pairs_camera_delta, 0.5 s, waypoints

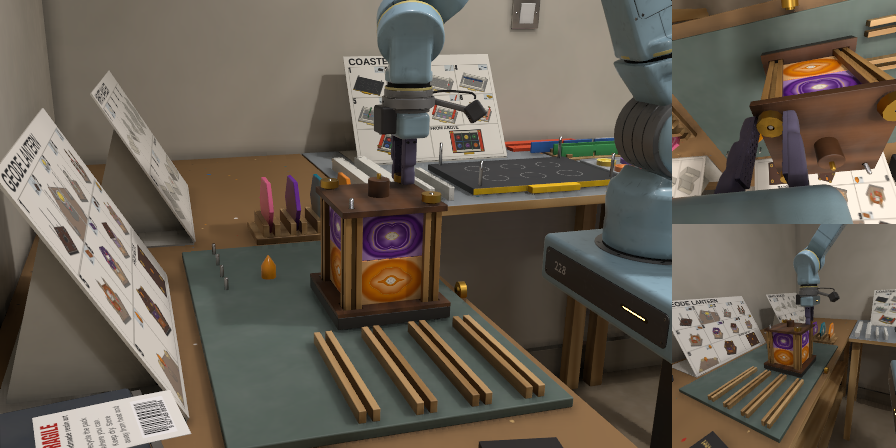R 96 -68 1007, 0 96 29, 30 27 -91, 23. Base. Camera 406, 0 -96 -29

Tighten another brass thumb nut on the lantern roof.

position x=-12 y=-1 z=+4 rotation rx=+0.3 ry=+61.9 rz=+18.6 grip=-6 | base forward=+0 left=+0 turn_left=+0.0
